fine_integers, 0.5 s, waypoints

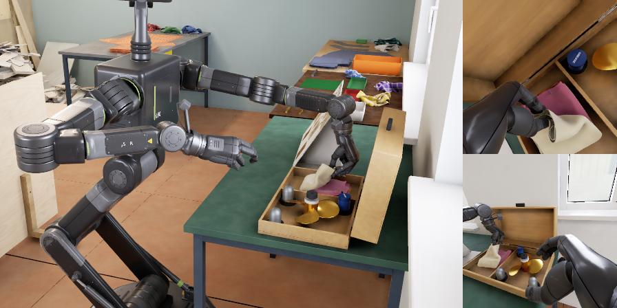R 402 -220 1041, 18 71 -68, 97 0 26, 60, tips 15 9 124, 24 84 125, 6 84 125, -10 40 66, -21 39 59. L 625 143 888, -47 2 -88, -88 5 47, 0, tips 15 -35 126, 24 -49 125, 7 -52 127, -10 -43 56, -22 -42 51. Base. Camera 773 -1472 1556, -28 89 -36, 95 31 2
40155,-22034,104074,-17255,-19269,-10000,6001,1482,932,12436,2367,8434,12534,606,8430,12496,-1011,4036,6551,-2129,3948,5924,62517,14345,88793,18962,-19983,-4991,19,1466,-3513,12570,2426,-4888,12524,663,-5177,12658,-1008,-4297,5600,-2182,-4198,5126,0,0,0

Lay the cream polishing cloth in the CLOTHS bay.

40135,-22012,104083,-17251,-19284,-10022,5980,1486,965,12432,2371,8437,12536,603,8447,12499,-1018,4035,6563,-2101,3950,5924,63043,14320,87652,19200,-20237,-4634,0,1687,-5619,11860,2139,-4063,12241,549,-4218,12167,-1020,-4325,5577,-2145,-4197,5127,1,-4,1
